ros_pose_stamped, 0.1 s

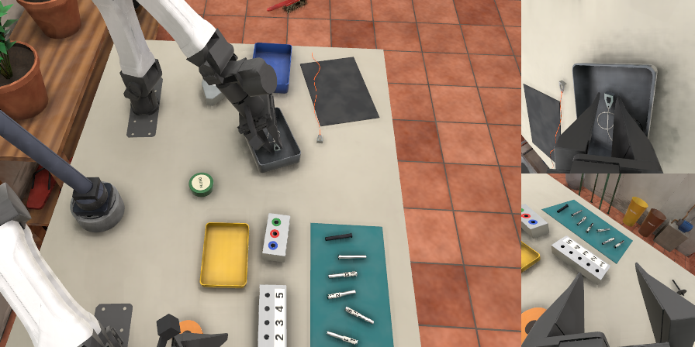R 289 -322 123, 87 26 -42, 46 -73 50, 75. L 377 147 24, 51 -7 -86, -86 -7 -50, 24. Camera 333 -474 853, 1 55 -83, 100 -2 0
right_pose: {position: {x: 0.2895, y: -0.3219, z: 0.1233}, orientation: {x: 0.762, y: 0.357, z: 0.534, w: 0.078}}
right_gripper: {position: 0.0750}
left_pose: {position: {x: 0.3767, y: 0.1474, z: 0.0244}, orientation: {x: -0.699, y: 0.665, z: -0.214, w: 0.157}}
left_gripper: {position: 0.0239}

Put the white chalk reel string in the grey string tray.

right_pose: {position: {x: 0.2894, y: -0.3220, z: 0.1232}, orientation: {x: 0.763, y: 0.356, z: 0.534, w: 0.078}}
left_pose: {position: {x: 0.3757, y: 0.1473, z: 0.0374}, orientation: {x: -0.698, y: 0.665, z: -0.215, w: 0.157}}
left_gripper: {position: 0.0238}
